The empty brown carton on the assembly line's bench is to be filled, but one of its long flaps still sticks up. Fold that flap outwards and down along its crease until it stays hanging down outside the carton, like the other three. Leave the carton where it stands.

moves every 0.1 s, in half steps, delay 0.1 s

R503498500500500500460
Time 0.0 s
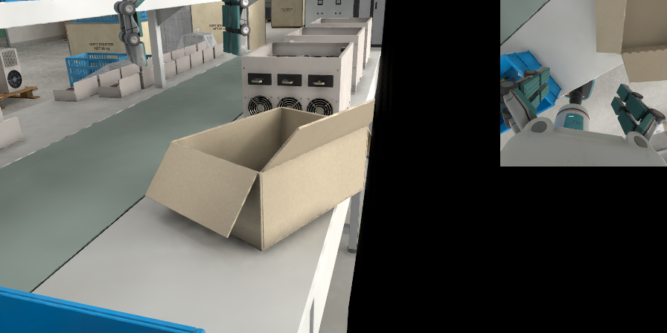C523 R481521395500600500589500546120e533399308

R507498504500504500460
R516500512500508500460
R532506524500516500460
R548510542500526500460
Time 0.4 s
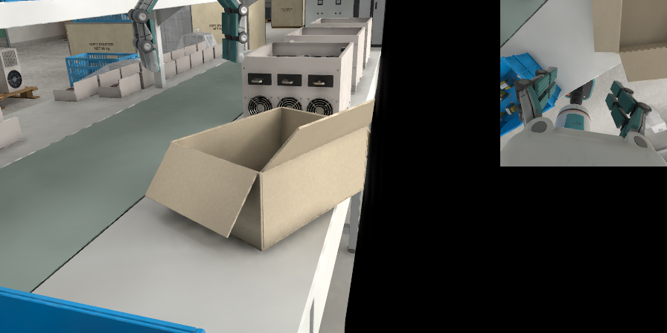C523 R483522397500600500591500541089e533399308

R558512552500532500460
R563514556500536500460
R563514556501536501460
R563516556503536500470
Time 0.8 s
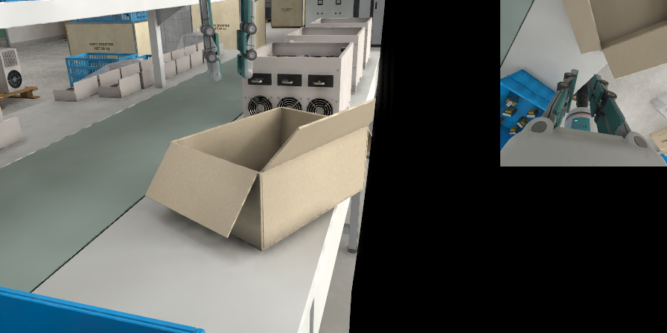C523 R495525409500600499598500517027e533401315

R561516555501536499500
R561516555500536500500
R561518555500536500500
R561520555501536499500
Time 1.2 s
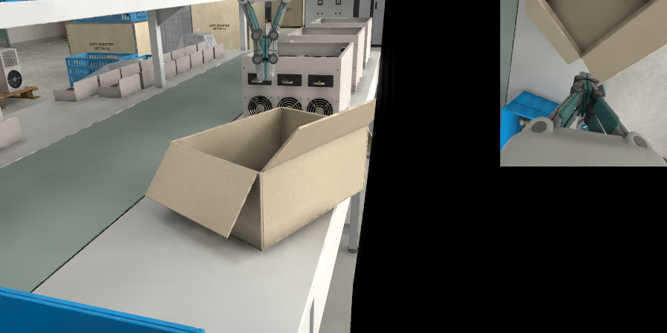C523 R508530422499600500599501489000e535404324

R558520555501536499500
R558522555501536499500
R560522553501534499500
R558524552500536500500
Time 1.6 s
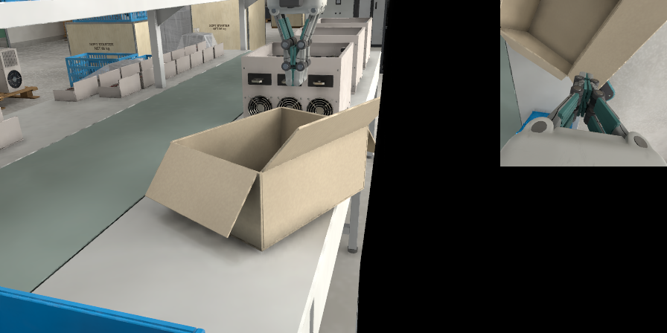C523 R521535435500600500593500463000e538409335

R557526551500536500500
R555526552501534499500
R548524545501530499500
R539520534501524499500
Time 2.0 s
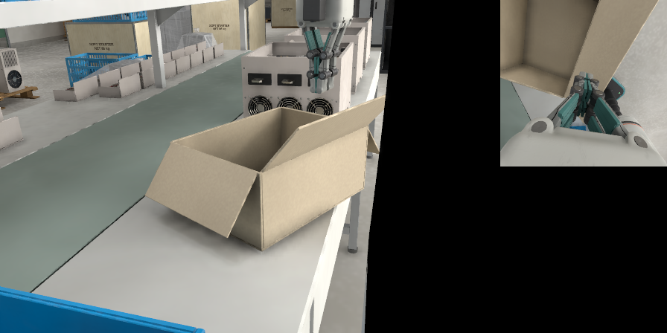C523 R534541447500600500580500439000e542416346

R528514523501518499500
R516508512500512500500
R507502504500506500500
hold
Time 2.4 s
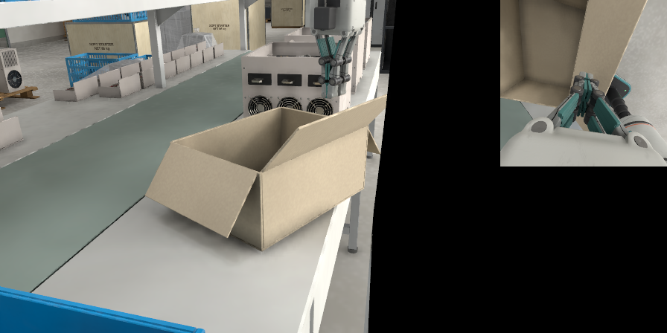C523 R539545452500600499571500430000e544420351

R499498499
hold
hold
R500496497
hold
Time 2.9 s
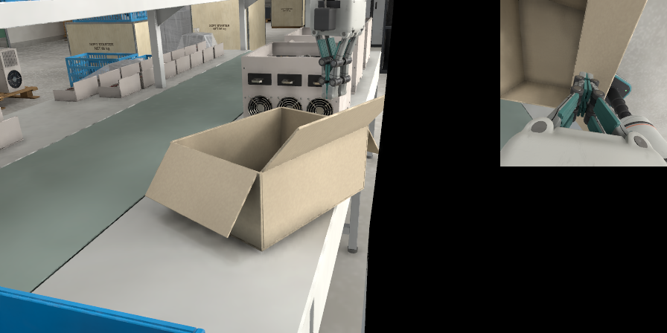C523 R539545452500600500571500430000e544421352

R500494494
R500492494
hold
hold
hold
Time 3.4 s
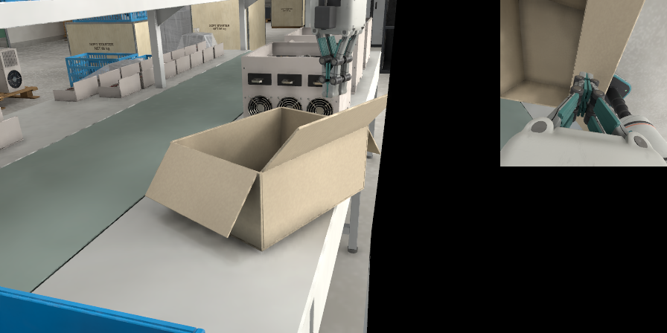C523 R539545451500600500571500430000e544420351

R500508494
R501518490
R507534484
R513544477503500500500
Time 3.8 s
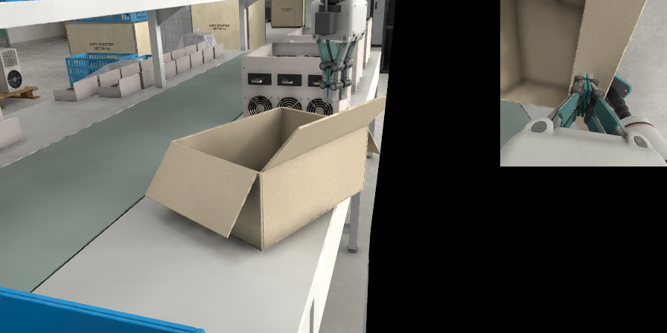C523 R539547451500600500571500430000e544421352

R524544468507500504500
R531542464509500508500
R533544465509500511500
R529550469510500512500
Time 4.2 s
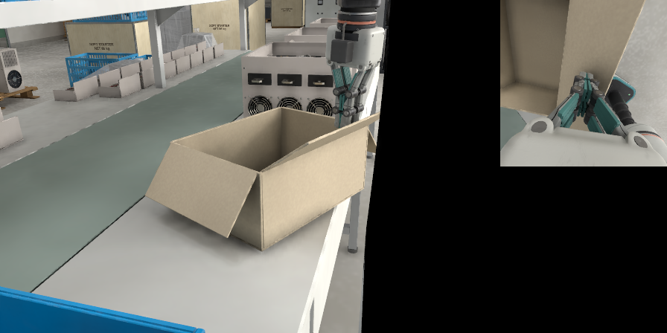C523 R545559444496600505571507430000e547422353

R522554477512500511500
R515558484512500511500
R508562491512500511500
R500562497513500512500
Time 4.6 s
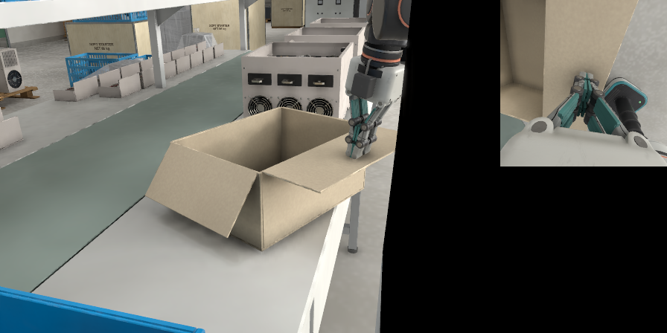C523 R550572440486598514570519431000e552425357

R493560504512500514500
R487556507512500514500
R485546510510500510500
R485532510509500508500
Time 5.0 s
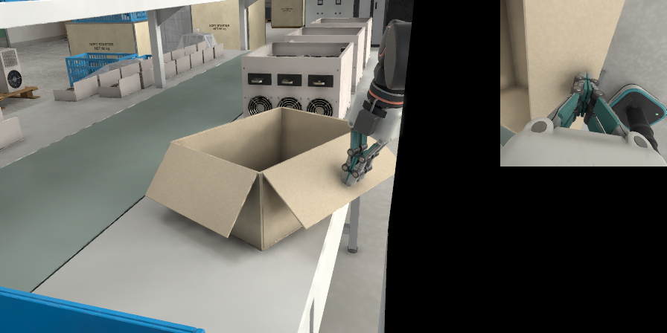C523 R548586441477595523567533434000e556435365

R488520510506500505500
R492510506503500503500
hold
hold
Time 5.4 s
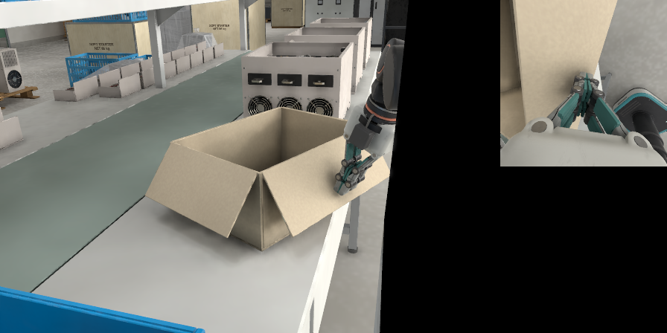C523 R546590444474593527566537435000e556441369

R500496497
hold
R501496496
R507486490
R516474483499500499500
R529452469497500497500
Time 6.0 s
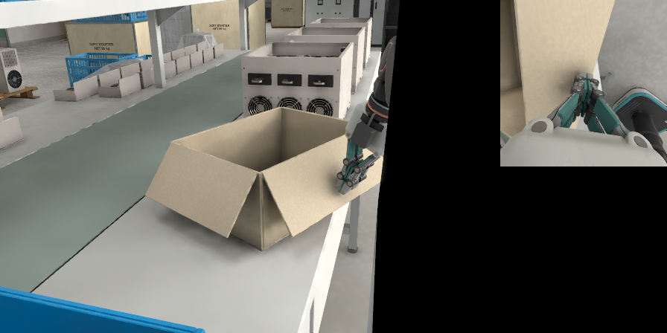C523 R547589443474593526566537435000e557440368

R536430462496500496540
R536414459494500495540
R531408464494500495540
R525406471494500495540
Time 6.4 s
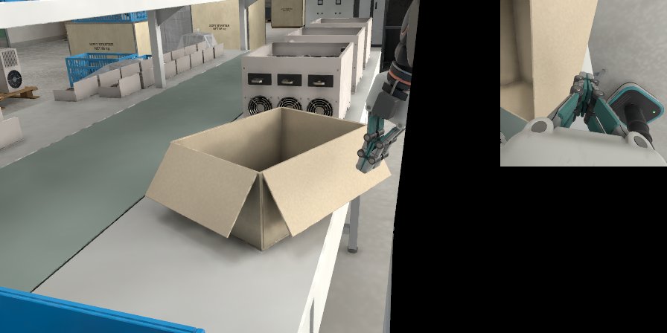C523 R555573435477595523567532434004e559427358

R521404478494500492540
R516410483496500493540
R511422486496500496540
R507444490497500497540
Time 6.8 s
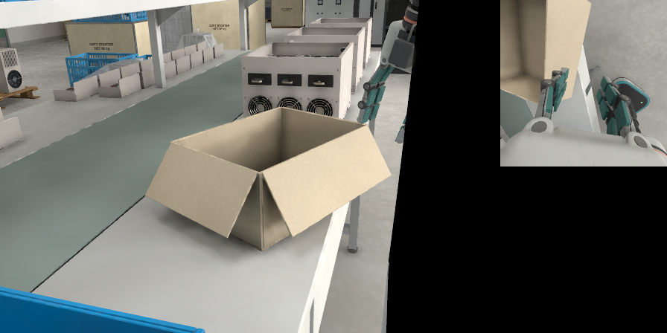C523 R559553430481596518569526432075e557414342

R503466494499500499533
R500484497
hold
hold
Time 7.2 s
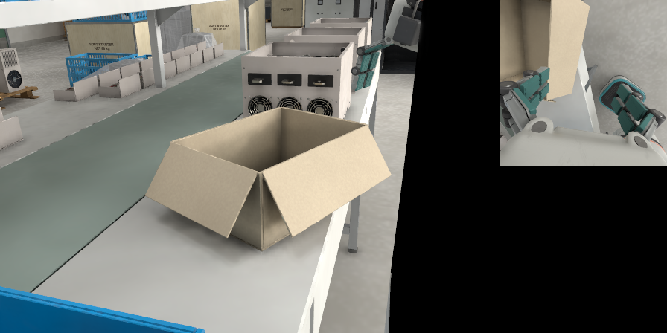C523 R560547430482597517569525432120e556410336

hold
hold
R499496499
hold
